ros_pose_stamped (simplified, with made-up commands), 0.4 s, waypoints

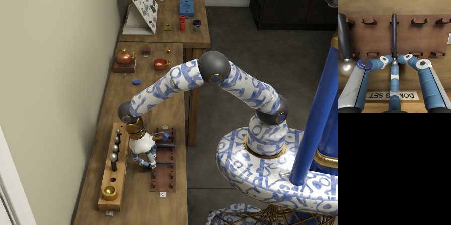R 458 172 25, -25 -7 -97, 26 96 -13, 12, tips 0 -14 147, 13 7 146, -12 7 147. Base. Camera 149 1090 1060, 19 -75 -63, -97 -26 1
pose: {position: {x: 0.4585, y: 0.1722, z: 0.0250}, orientation: {x: -0.139, y: -0.982, z: 0.051, w: 0.120}}
gripper: {position: 0.0120}
thumb: {thumb_x: 0.0000, thumb_y: -0.0140, thumb_z: 0.1465}
index: {index_x: 0.0125, index_y: 0.0075, index_z: 0.1463}
middle: {middle_x: -0.0116, middle_y: 0.0067, middle_z: 0.1469}
base: {forward: 0.0000, left: 0.0000, turn_left: 0.000}

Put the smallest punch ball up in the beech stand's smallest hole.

pose: {position: {x: 0.4567, y: 0.1713, z: 0.0323}, orientation: {x: -0.139, y: -0.982, z: 0.051, w: 0.120}}
gripper: {position: 0.0078}
thumb: {thumb_x: 0.0000, thumb_y: -0.0137, thumb_z: 0.1455}
index: {index_x: 0.0115, index_y: 0.0071, index_z: 0.1458}
middle: {middle_x: -0.0084, middle_y: 0.0049, middle_z: 0.1457}
base: {forward: -0.0001, left: 0.0001, turn_left: 0.000}
